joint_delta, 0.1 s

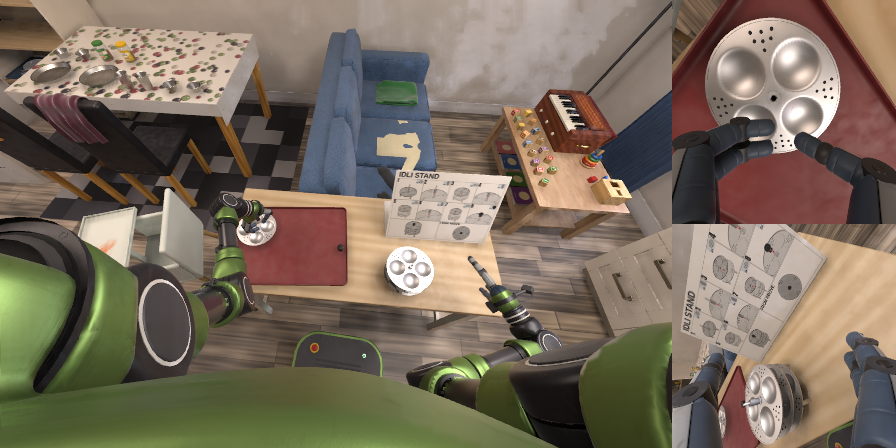R joints 66 -8 88 90 -99 56, 413 -422 176, 80 20 -57, -36 -60 -71, 126, tips 0 -75 146, 12 74 147, -12 74 147. L joints 28 14 67 41 -69 98, 551 396 60, 4 2 -100, 75 -67 2, 18, tips 0 18 129, 12 -17 131, -12 -17 130. Torso joints 762. Base. Camera 98 10 971, 48 7 -87, 14 -99 0

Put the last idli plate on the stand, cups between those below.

R501500500500499500500 L527545432499511515500t500500500i500500501m500500500 B500500500
